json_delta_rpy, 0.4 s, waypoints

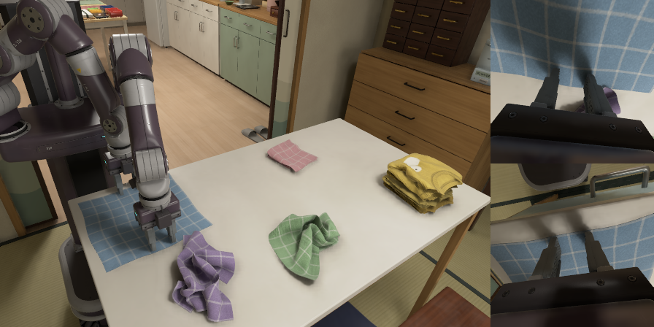R 299 72 795, -1 -1 -100, -2 100 -1, 39. L 550 81 797, 1 0 -100, -3 100 0, 40. Base. Camera 1137 -78 1420, -69 47 -56, 54 84 4

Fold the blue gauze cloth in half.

{"right": {"position": {"x": 0.5, "y": -0.3, "z": -4.5}, "rotation": {"roll": 0.1, "pitch": -0.1, "yaw": 0.0}, "grip": 0.43}, "left": {"position": {"x": -0.5, "y": 0.0, "z": -5.1}, "rotation": {"roll": 0.0, "pitch": -0.1, "yaw": 0.0}}, "base": {"forward": 0.1, "left": 0.0, "turn_left": 0.0}}
